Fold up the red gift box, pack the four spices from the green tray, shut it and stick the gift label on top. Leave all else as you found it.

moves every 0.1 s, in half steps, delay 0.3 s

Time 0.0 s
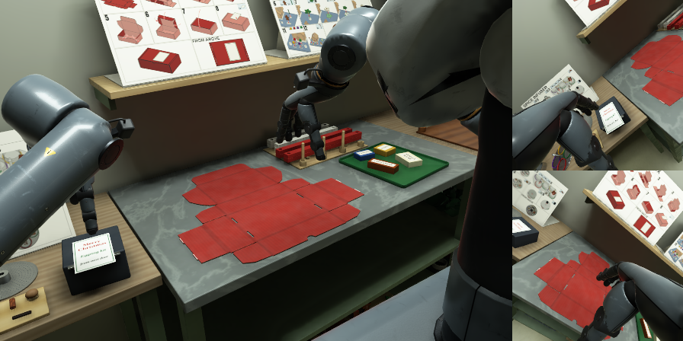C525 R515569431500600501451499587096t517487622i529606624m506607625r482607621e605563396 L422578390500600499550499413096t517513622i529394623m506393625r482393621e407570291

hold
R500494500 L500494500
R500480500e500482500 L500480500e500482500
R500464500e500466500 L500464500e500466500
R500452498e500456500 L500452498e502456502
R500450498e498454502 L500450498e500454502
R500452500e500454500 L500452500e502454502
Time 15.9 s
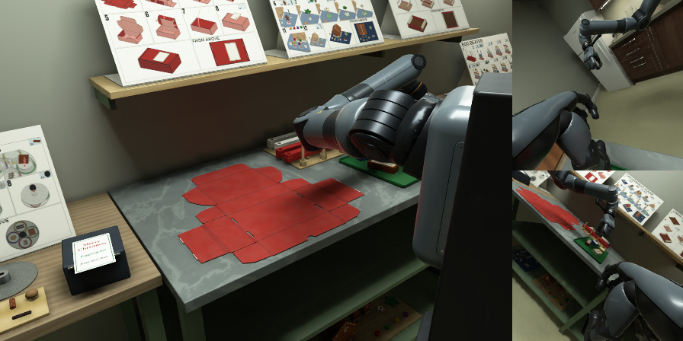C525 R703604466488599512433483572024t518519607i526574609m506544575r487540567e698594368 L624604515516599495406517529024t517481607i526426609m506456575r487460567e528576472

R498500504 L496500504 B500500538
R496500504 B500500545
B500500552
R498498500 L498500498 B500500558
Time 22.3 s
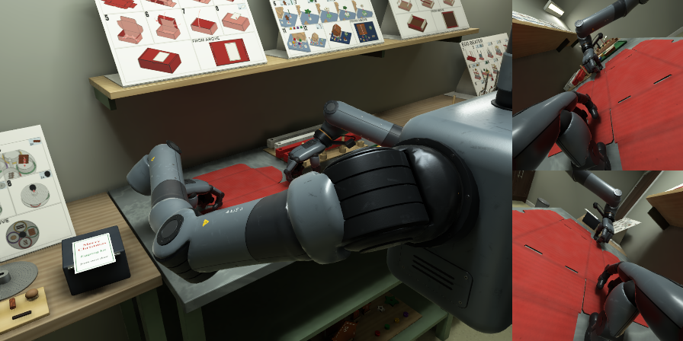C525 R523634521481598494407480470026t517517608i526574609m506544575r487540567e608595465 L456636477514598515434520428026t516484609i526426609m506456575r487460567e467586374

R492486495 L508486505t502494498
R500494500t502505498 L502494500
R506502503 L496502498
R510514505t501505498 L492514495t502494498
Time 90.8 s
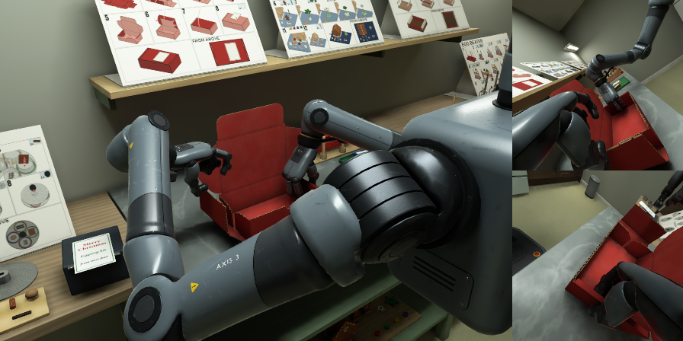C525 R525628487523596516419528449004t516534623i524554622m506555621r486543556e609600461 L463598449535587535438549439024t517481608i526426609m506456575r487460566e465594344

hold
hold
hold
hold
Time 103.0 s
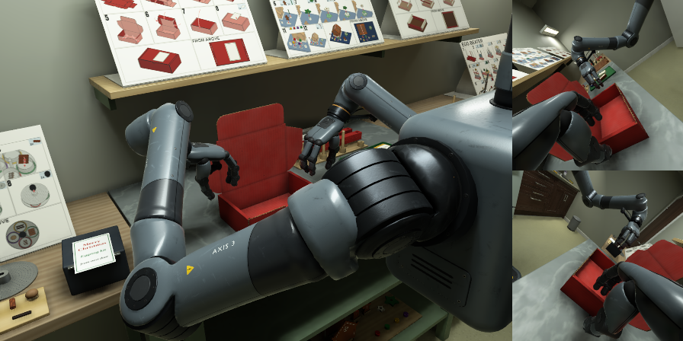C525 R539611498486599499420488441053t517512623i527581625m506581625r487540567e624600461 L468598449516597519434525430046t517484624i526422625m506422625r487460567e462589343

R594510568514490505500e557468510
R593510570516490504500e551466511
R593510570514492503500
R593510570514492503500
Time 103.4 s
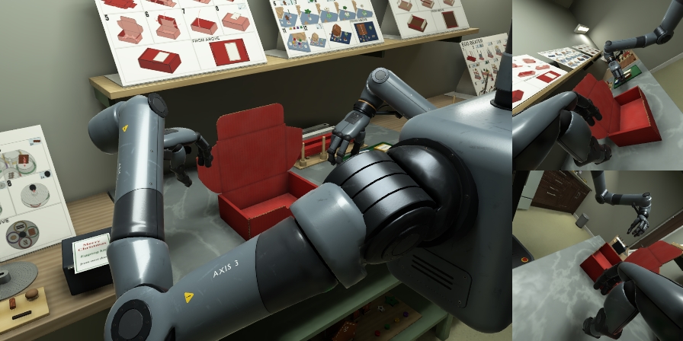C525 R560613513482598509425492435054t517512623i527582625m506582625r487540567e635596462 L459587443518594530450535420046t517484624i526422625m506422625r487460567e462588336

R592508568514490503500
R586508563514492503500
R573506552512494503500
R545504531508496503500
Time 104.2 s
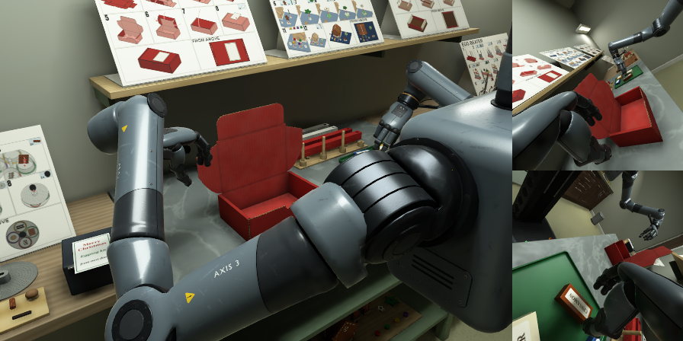C525 R593616538474594523433499426054t517512623i527582625m506582625r487540567e643587465 L459587444518594529450534420046t517484624i526422625m506422625r487460567e462588336

hold
R496524498
R494548495
R494556495
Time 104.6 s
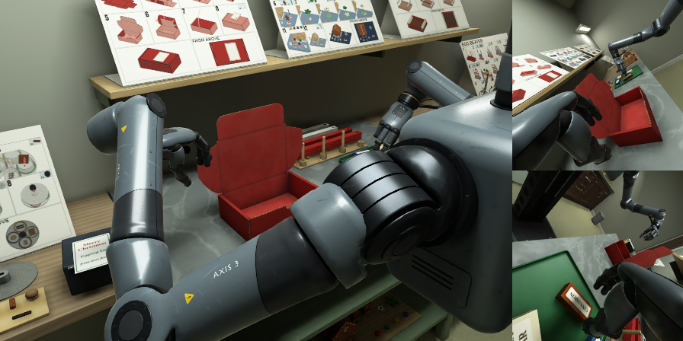C525 R593616538474594523433500426054t517512623i527582625m506582625r487540567e643587465 L459587443518594529450534420046t517484624i526422625m506422625r487460567e462588336

R496552498
R498542500500498500500
R500534500
R500518498
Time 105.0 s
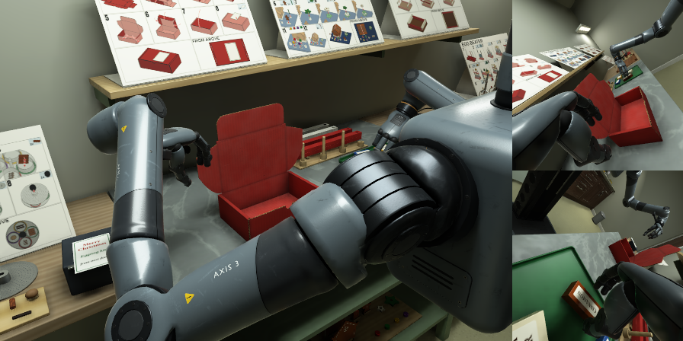C525 R592626537474594523433499426054t517512623i527582625m506582625r487540567e642591464 L459587443518594529450534420046t517484624i526422625m506422625r487460567e462588336

hold
R502512500
Ri500502500
R502510500t500504500i500497500m500497500
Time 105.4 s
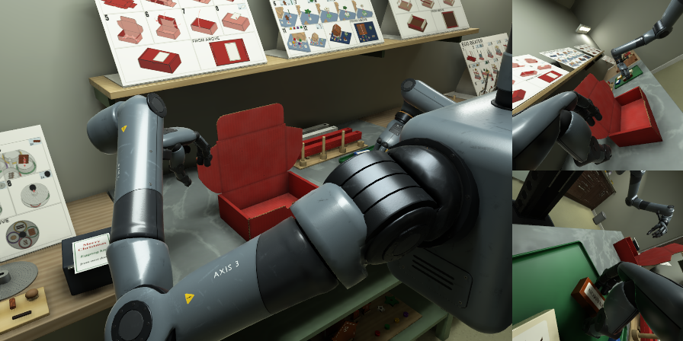C525 R591630537473594522433499425053t517512623i527580625m506582625r487540567e641591463 L459587443518594529450535420046t517484624i526422625m506422625r487460567e462588336

R502506500t500506500i500495500m500495500
R502500500m500495500
Rt500504500i500495500m500495500
Rt500504500i500495500m500495500
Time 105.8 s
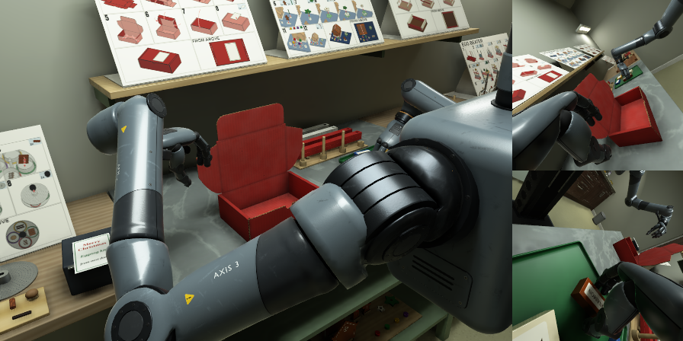C525 R591630537473594522433499425051t517513624i527580625m506581625r487540567e641591463 L459587443518594529450535420046t517484624i526422625m506422625r487460567e462588336

Ri500495500m500495500
Rt500504500i500495500m500495500
Rt500504500i500495500m500495500
Rt500504500i500495500m500495500
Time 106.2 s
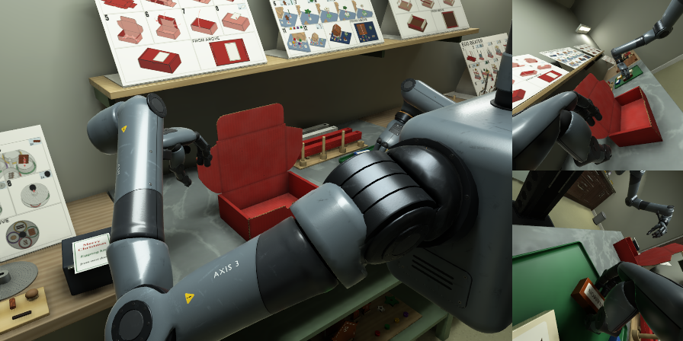C525 R592630537474594522433499425040t517519624i526575625m506574625r487540567e641591463 L459587443518594529450534420046t517484624i526422625m506422625r487460567e462588336

Rt500499500i500495500m500500499
Rt500501500i500499500m500498500
R500500502t501509498i500497499m500495498r500500499
R500498502t502518496i500494498m500492498r500500497
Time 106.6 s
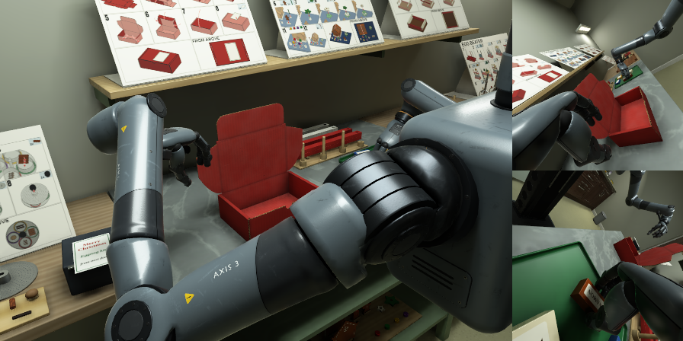C525 R592630537474594522433499425033t517521624i526571625m506570625r487540567e641591463 L459587443518594529450535420046t517484624i526422625m506422625r487460567e462588336

R500492500t502522495i499491498m500490497
R500484500r500500497
R500474500i499490498m500490497r500500497
R500464500t501519495m500489496r500500497
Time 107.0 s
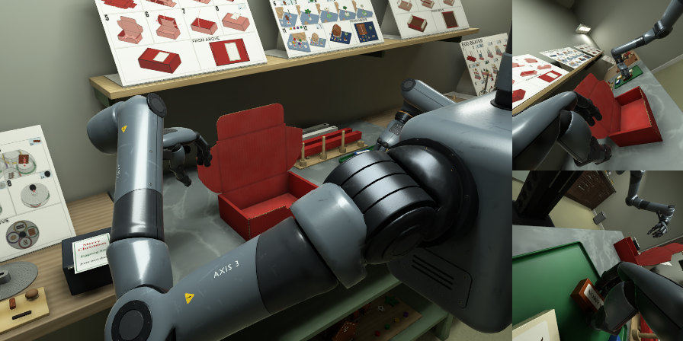C525 R592630537474594522433499425031t517522623i526570624m506570625r487540565e641591463 L459588443518594529450534420046t517484624i526422625m506422625r487460567e462588336

R500460500r500500497
R500462500
R500476500r500501497
hold
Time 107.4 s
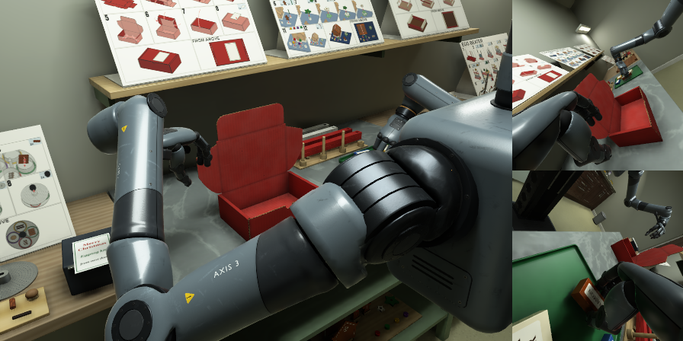C525 R592624537474594523433500425030t517523623i526570625m506570625r487540561e642589464 L459587443518594529450534420046t517484624i526422625m506422625r487460567e462588336

hold
Rr500501499
R494500495
R466494475500504500500
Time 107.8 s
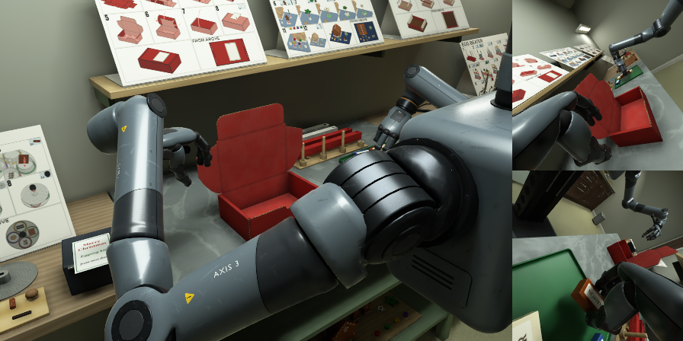C525 R592620537474594523433500425030t517523623i526570625m506569625r487541558e642588465 L459587443518594529450534420046t517484624i526422625m506422625r487460567e462588336

R436490453500506500500r500501499
R418486439500508500500
R408484432500508500500
R407484430500508500500
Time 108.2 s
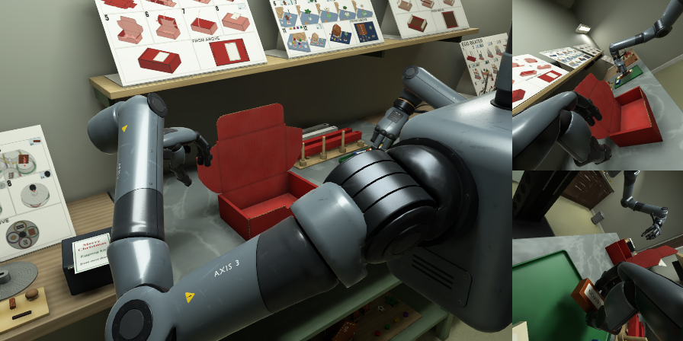C525 R585619532475594523432500427030t517523623i526570625m506569625r487542557e643592462 L459587444518594529450534420046t517484624i526422625m506422625r487460567e462588336

R407486430500508500500
R406486432500508502500
R405484430500508502500
R405484430500508502500
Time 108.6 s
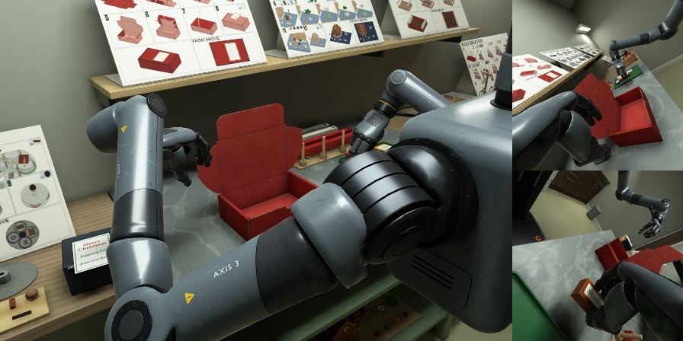C525 R565616518477594525427501432030t517523623i526570625m506569625r486543557e640598459 L459588443518594529450534420046t517484624i526422625m506422625r487460567e462588336

R407484430500508500500
R407484430500508500500
R407484430500508502500
R407486430500508502500
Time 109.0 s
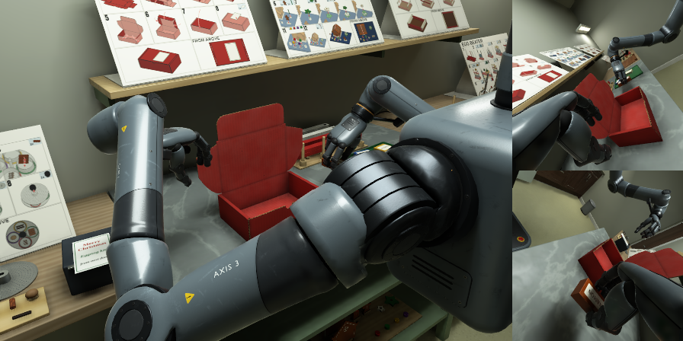C525 R544612503479594526423500437030t517523623i526570625m506569625r486543557e633602458 L459587443518594529450534420046t517484624i526422625m506422625r487460567e462588336

R408490432500510502500
R408500432500510500500
R418516437502510500500
R450546461
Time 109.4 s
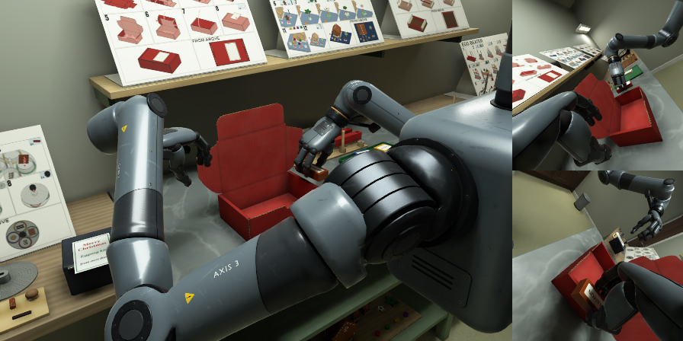C525 R521610487481594528418500443030t517523623i526570625m506569625r486543557e622603459 L459588443518594529450534420046t517484624i526422625m506422625r487460567e462588336

R483570486500502502500e503528470
R502574500
R504562502
R502550502
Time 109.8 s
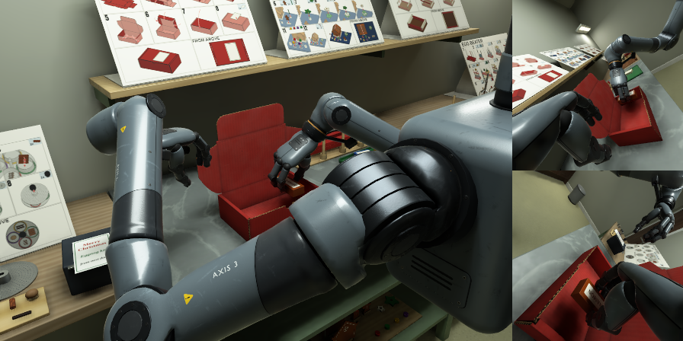C525 R512621480482594529416500446030t517523623i526570625m506569625r486543557e616607455 L459588443518594529450534420046t517484624i526422625m506422625r487460567e462588336

R500538500
R502522498
R502506500
hold
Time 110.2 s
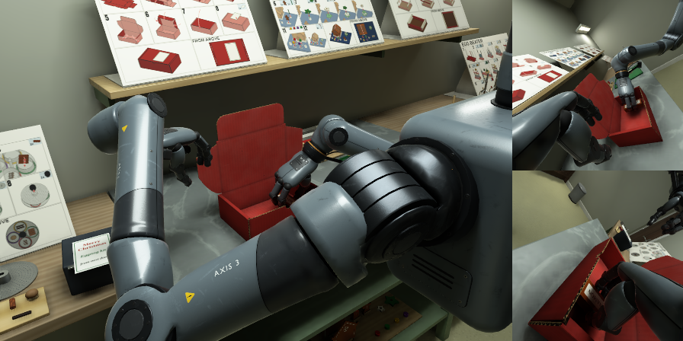C525 R512630480482594529416500446030t517523623i526570625m506569625r486543557e618610452 L459588443518594529450534420046t517484624i526422625m506422625r487460567e462588336

hold
Rt502515497i499493498m500492498
Rt500505499i500497499m500497499
Rt500499500i500501500m500501500
Rt500499500i500501500m500501500
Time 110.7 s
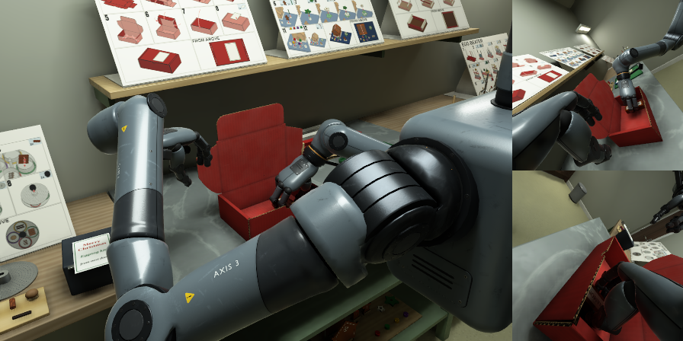C525 R512631480482594529416500446030t517523623i526570625m506569625r486543557e618610451 L459588443518594529450534420046t517484624i526422625m506422625r487460567e462588336

Rt500499500i500502500m500502500
Rt500498500i500503500m500502500
Rt500495500i501506500m500507500r500499502
Rt500490500i501509500m500510500r500499505
Rt500493500r500499505
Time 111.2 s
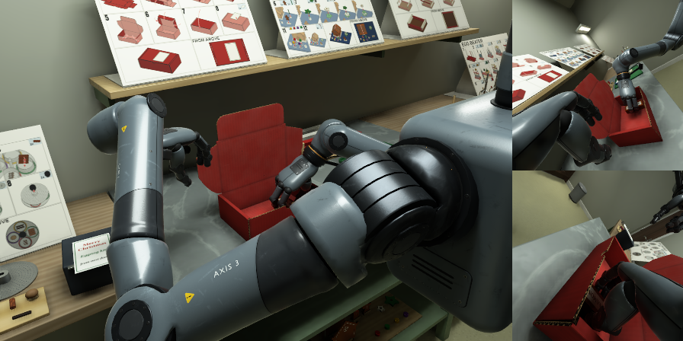C525 R512631480482594529416500446035t516520624i526572625m506572625r486543557e618610452 L459588443518594529450534420046t517484624i526422625m506422625r487460567e462588336

Rr500499505
Rr500499505
Rr500499505
R500498500
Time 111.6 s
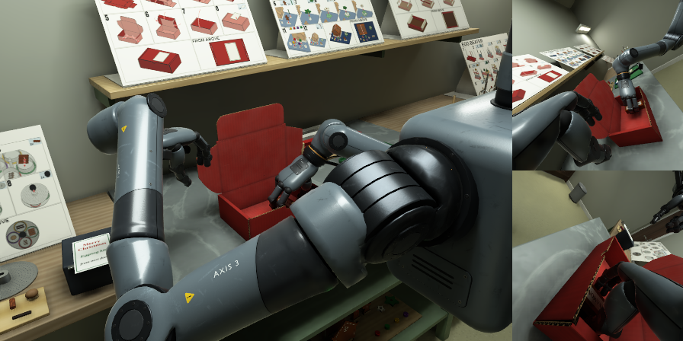C525 R512631480482594529416500446052t516512624i527580625m506581625r487541561e618610452 L459587443518594529450534420046t517484624i526422625m506422625r487460567e462588336

R500496500
R500492500
R500480500
R500464500
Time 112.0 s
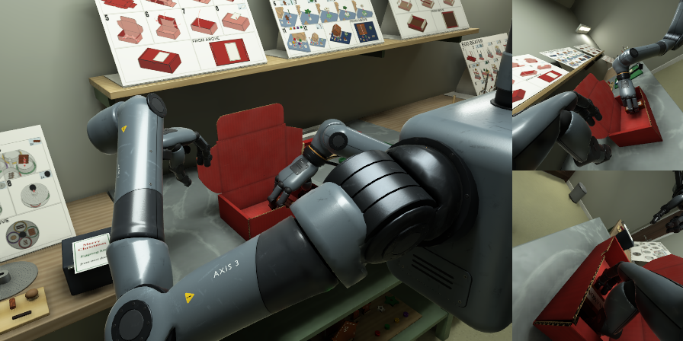C525 R512630480482594529416500446053t516512624i527581625m506582625r487540567e618610452 L459588443518594529450534420046t517484624i526422625m506422625r487460567e462588336

R500444500
R504430502500502500500
R517428512498514502500
R536440524494530501500
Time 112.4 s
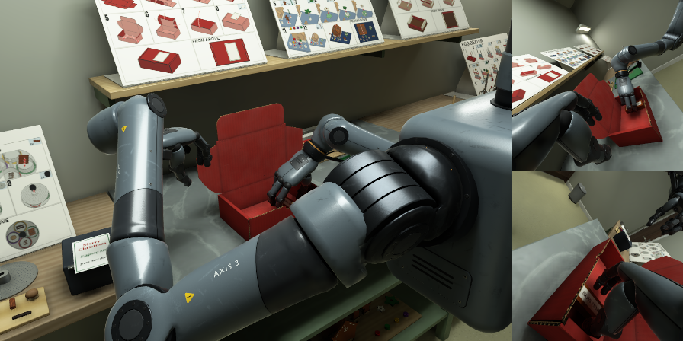C525 R512625480482594529416500446053t516512624i527581625m506582625r487540567e617608454 L459588443518594529450534420046t517484624i526422625m506422625r487460567e462588336

R562460542490542503500e533510491
R583480557490550503500e548518479
R596496566488554503500
R601502571488554503500
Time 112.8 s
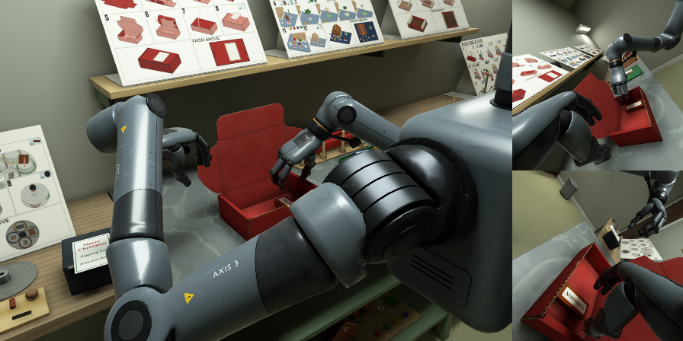C525 R518610484485595529409497459053t516512624i527581625m506582625r487540567e620607455 L459588443518594529450535420046t517484624i526422625m506422625r487460567e462588336

R601506571490552503500
R603508571492552503500
R602510569490550503500e539512470
R601508571490550503500
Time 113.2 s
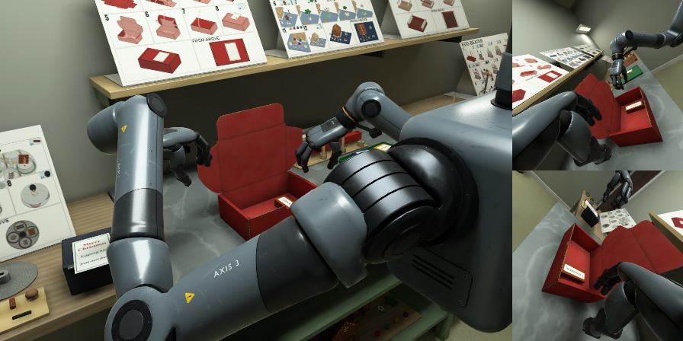C525 R539609498492597525400492499053t516512624i527581625m506582625r487540567e633610449 L459587443518594529450535420046t517484624i526422625m506422625r487460567e462588336

R601508571490552503500
R603510571490552501500
R605510571490550501500
R603508571490550503500
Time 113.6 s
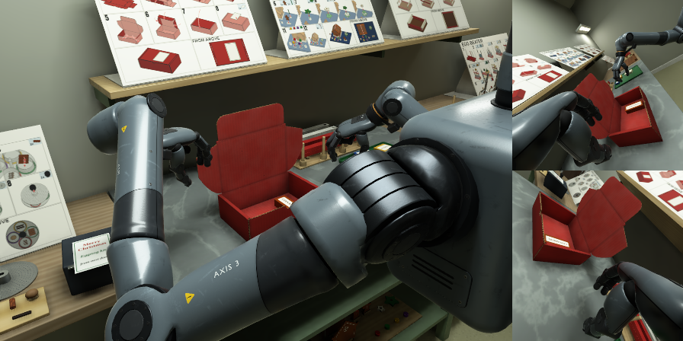C525 R562611512497598519407490537053t516512624i527581625m506582625r487540567e641612443 L459587443518594529450535420046t517484624i526422625m506422625r487460567e462588336

R601508571490550503500
R601510571492550501500
R603508573492550501500
R601508571490550503500
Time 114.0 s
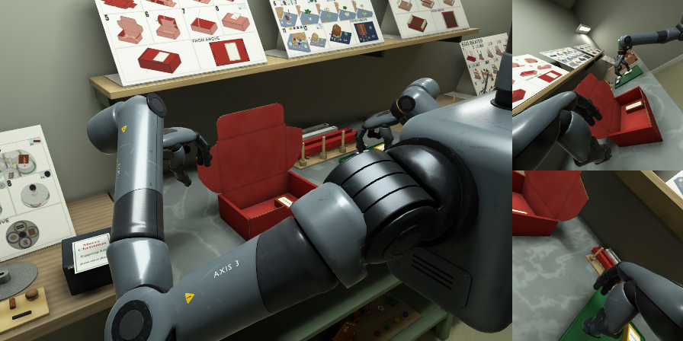C525 R585613527500599511429493570053t516512624i527581625m506582625r487540567e645611442 L459587443518594529450535420046t517484624i526422625m506422625r487460567e462588336

R594508566492546503500
R581508556494540501500
R547502533496524500500
R515500510
